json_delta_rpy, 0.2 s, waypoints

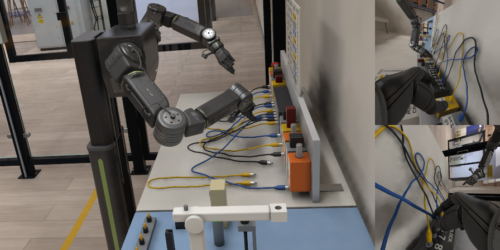R 501 -71 92, 56 30 -77, -44 90 3, 0, tips 10 34 104, 17 46 106, 6 37 53, -9 36 47, -18 35 42. L 423 331 171, 64 -3 -77, 1 100 -3, 19, tips 13 -18 105, 13 -61 105, 6 -37 62, -8 -33 55, -18 -33 50. Base. Camera 476 -1630 721, -13 92 -38, 99 10 -10

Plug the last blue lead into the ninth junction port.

{"right": {"position": {"x": 2.9, "y": 6.5, "z": -1.5}, "rotation": {"roll": 0.5, "pitch": -0.4, "yaw": -11.5}, "thumb": {"thumb_x": 4.3, "thumb_y": 14.2, "thumb_z": -4.8}, "index": {"index_x": -0.3, "index_y": -15.4, "index_z": -6.9}, "middle": {"middle_x": 0.0, "middle_y": 0.0, "middle_z": -0.1}, "ring": {"ring_x": -0.3, "ring_y": -0.6, "ring_z": 0.6}, "little": {"little_x": 0.6, "little_y": -0.8, "little_z": 0.7}}, "left": {"position": {"x": 0.0, "y": 0.1, "z": 0.1}, "thumb": {"thumb_x": 0.0, "thumb_y": -0.1, "thumb_z": 0.0}, "index": {"index_x": -0.1, "index_y": 0.1, "index_z": 0.0}, "middle": {"middle_x": 0.0, "middle_y": 0.0, "middle_z": 0.1}, "little": {"little_x": 0.2, "little_y": 0.0, "little_z": 0.1}}}
